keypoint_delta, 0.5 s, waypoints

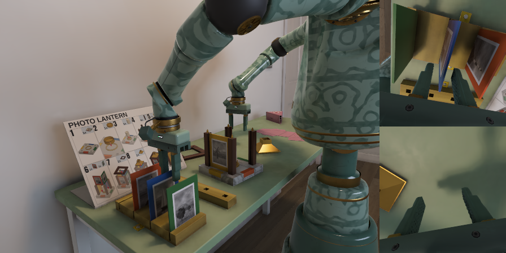R 225 308 1239, -1 100 -1, -81 0 59, 62. L -63 270 623, 0 100 1, -74 -1 67, 31. Base. Camera 394, -1 23 97, 100 5 0

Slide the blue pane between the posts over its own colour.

R500500500 L500494500523499480477499521 B500500500
